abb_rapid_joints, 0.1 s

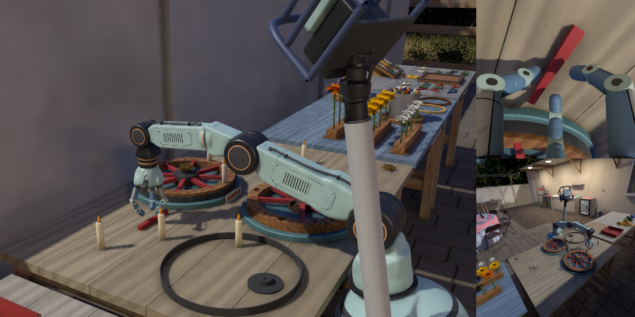R joints 0 56 30 0 84 -1, 667 -1 43, -1 1 -100, 100 1 -1, 40, tips 0 -28 147, 24 14 146, -24 14 146. Torso joints 158. Base. Camera -299 1152 753, 46 -82 -34, -87 -49 1
MoveAbsJ [0.2,55.6,29.7,0.4,83.9,-0.7], vmax, fine, tool0;
g_MoveTo 39.9;
Set_thumb [0.0,-28.1,146.9];
Set_index [24.2,13.6,146.5];
Set_middle [-24.3,13.7,146.4];
Set_torso [158.1];
Set_base [0.0,0.0,0.0];

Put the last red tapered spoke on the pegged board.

MoveAbsJ [0.4,55.2,32.1,0.4,82.0,-0.4], vmax, fine, tool0;
g_MoveTo 40.6;
Set_thumb [0.0,-28.0,146.9];
Set_index [24.5,13.6,146.5];
Set_middle [-24.7,13.7,146.5];
Set_base [0.0,-0.1,0.0];
